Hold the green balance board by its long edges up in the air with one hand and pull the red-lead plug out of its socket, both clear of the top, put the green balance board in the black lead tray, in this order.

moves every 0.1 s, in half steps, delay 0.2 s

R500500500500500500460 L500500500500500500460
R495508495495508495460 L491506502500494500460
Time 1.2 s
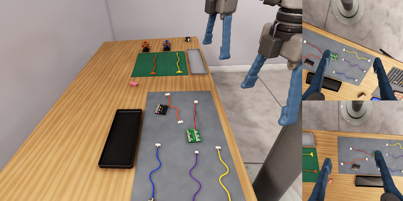C538 R550566401500600500515500401124e555513484 L560572334500600500515500401124e589517257

R489520484488518488460 L481514505500482500460
R482532476483528481500 L470522509500472500500
R479536472480532478460 L466526510500468500500
R479534472480534476461 L466526510502468500460
R479534472480534476500 L466526510502468500476
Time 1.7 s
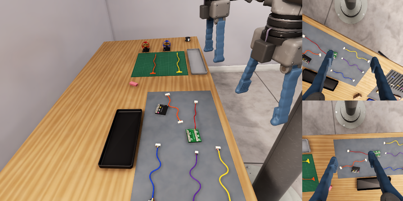C538 R547570398510599491500491400084e554520485 L556575336501600500529500404084e587519258

R479534472480534478500 L464526510502468500500
R479536472480534478500 L464524510500468500500
R479534472480534478500 L464524510500468500500
R479534472478534478500 L466526508500468500500
R479534472478534478500 L466526510502468500500
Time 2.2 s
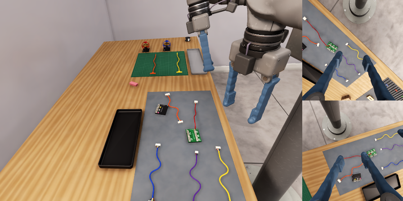C538 R542578391523593472471479407050e554534487 L548581338501600501552500415060e583523262

R479534472480534478500 L466526510502468500500
R479536472480534478500 L465526512502468500500
R479536472480534478500 L467528512500468500500
R481536472478534478500 L469528515500468500500
R481536472480534478500 L469528515500468500500
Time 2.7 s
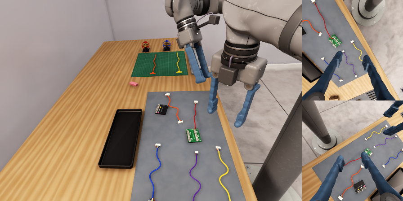C538 R537587384528581449441473424050e556547490 L539587340501600502574500433060e579528265

R481536470480534478500 L471528515502468500500
R481536470480534478500 L470528517502468500500
R483536472480536478500 L472530519502468500500e486534522
R485536473478536478500 L474530520500468500500
R485538473478534478500 L478530520500466500500
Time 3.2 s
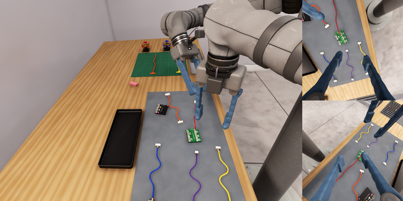C538 R533594378526568432421475444050e561561492 L533593344501600503587500451060e575534270

R485538473478534478500 L480530523500466500500
R487538473480534478500 L481532525502468500500
R489540474480534478500 L483532527502468500500
R491540472480534478500 L485532528502468500500
R491540472480534478500 L487532528500468500500
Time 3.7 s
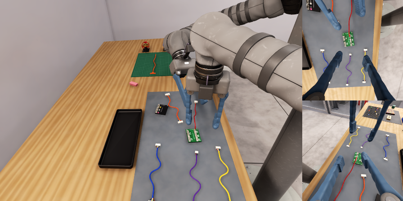C538 R530603372517552417406484471050e568574494 L529600349501600504597500475060e572541276

R493540474480534478500 L493530529500468500500
R494538477480534478500 L495528530500470502500
R495532483485528483500 L498520524502478502500
R498516489 L497512514
R499506496496506497500 L499504504500496500500
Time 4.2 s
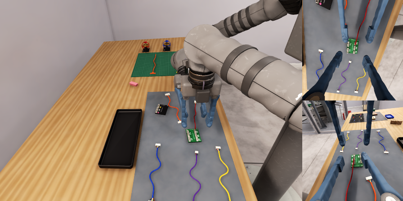C538 R529611366502538407400499497050e577586494 L527607355500600504600500498060e570546281

R500500498498502500500
hold
R500500500
R500500500500500500476
R499508492
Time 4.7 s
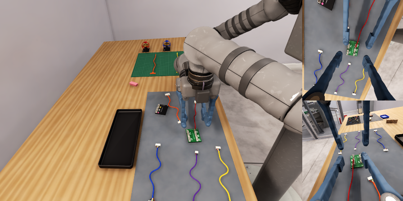C538 R529612366500536407400500500050e579587494 L527607356500600504600500500060e570547282

R500518480500498500464
R501526472
R501528470
R501524474
R500520480
R500514488
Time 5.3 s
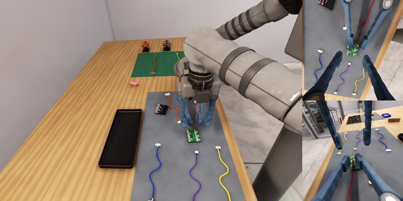C538 R529616361501536407400500499014e577590489 L527607356500600504600500500060e570547282

hold
hold
R500500500500500500486
hold
hold
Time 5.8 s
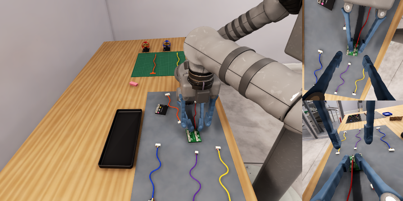C538 R529619359501536407400500499014e577591487 L527607356500600504600500500060e570547282

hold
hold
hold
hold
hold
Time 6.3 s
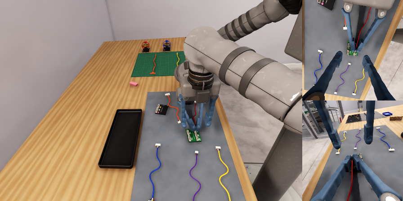C538 R529619359501536407400500499000e577591487 L527607356500600504600500500060e570547282

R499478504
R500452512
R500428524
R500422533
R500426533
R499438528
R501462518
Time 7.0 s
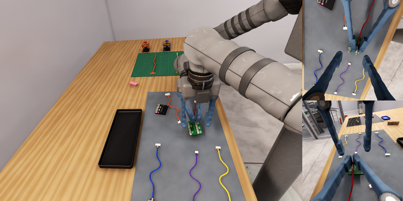C538 R529606363501536407400500499001e576584493 L527607356500600504600500500060e570547281

hold
R500496502
hold
hold
hold
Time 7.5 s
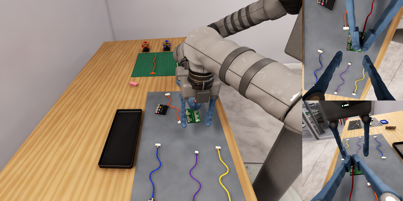C538 R529600366501536407400500499000e576582496 L527607356500600504600500500060e570547281

R501526484
R500552467
R501570462
R500568465
R500558478
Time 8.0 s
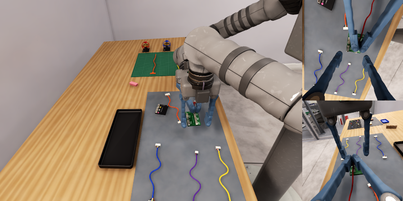C538 R529607362502535406400500498000e575586491 L527607356500600504600500500060e570547282

R501544486502502500514
R501526496
hold
R500504500500500500500
R500500502500500500530
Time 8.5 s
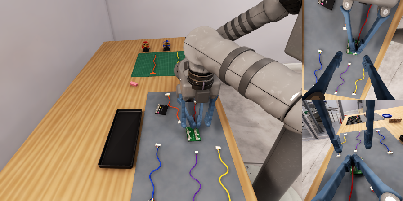C538 R529616359501536407400500499018e576590488 L527607356500600504600500500060e570547282

R500490512
R499480526
R499474536
R499474536
R499484526
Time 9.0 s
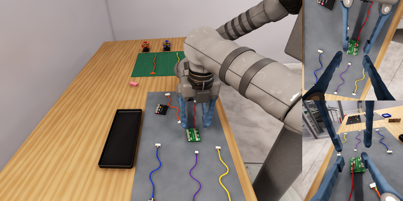C538 R529614362501536407400500499050e577588491 L527607356500600504600500500060e570547281

hold
R502498502
hold
hold
R500514488500502500476
R498526477500504500464
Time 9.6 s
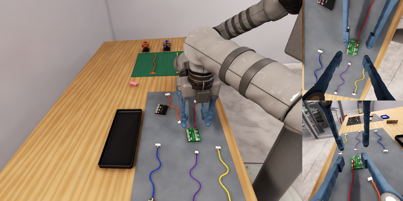C538 R529611366501536407400500499050e578587494 L527607356500600504600500500060e570547281

R499534471
R499534473
R500528478
R499522484
R500512490
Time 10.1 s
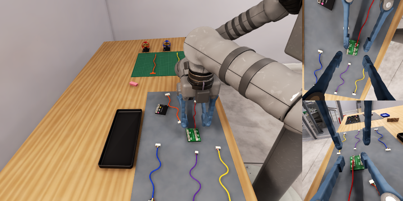C538 R529617361499536407400500501026e578590489 L527607356500600504600500500060e570547282

hold
hold
R500500502500502500486
hold
hold
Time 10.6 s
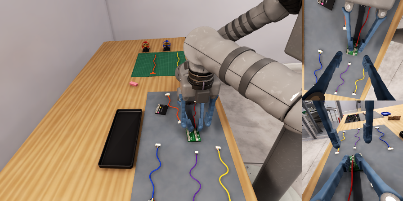C538 R528619359499536407400500501014e578591488 L527607356500600504600500500060e570547282

R500500500
hold
hold
hold
hold
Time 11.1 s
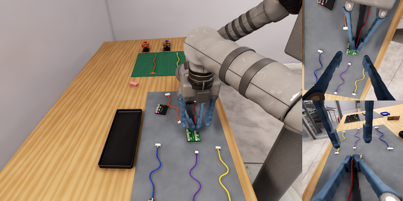C538 R528619359498536407400500502000e578591488 L527607356500600504600500500060e570547282

R499476504
R500452512
R500428522
R500422531
R502426533
R500438531
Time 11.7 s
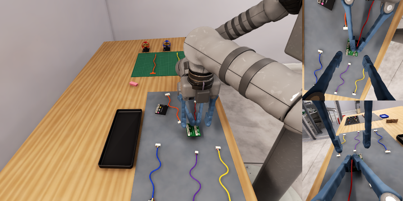C538 R528610362498536407400500502000e577586493 L527607356500600504600500500060e570547281

R501462518
R501482508
hold
hold
hold
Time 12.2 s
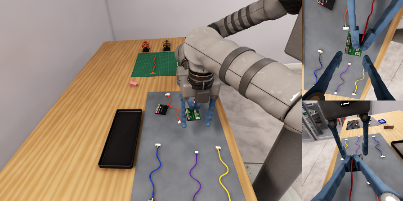C538 R529600367498536407400500502000e577582497 L527607356500600504600500500060e570547281

L500500520500502500496
L499500540502504500490
L499500549
L499500540500502500500e488508534
L500500524
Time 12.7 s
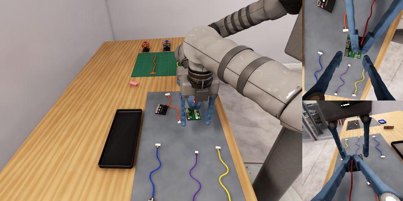C538 R529600367498536407400500502000e577582497 L527607360500600505600500499059e568547285

hold
hold
L500500500500500500460
L500500500500500500460
L500500500500500500490
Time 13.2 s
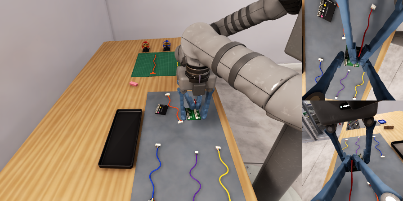C538 R529600367498536407400500502000e577582497 L526607364500600504600500498044e567548288

L500500500500500500490
L500500500500500500490
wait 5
R500498500 L500502500
R500494500 L500504500
R500490500 L500508500
R500486500 L500510500
R500482500 L500516500
R500482500 L500518500
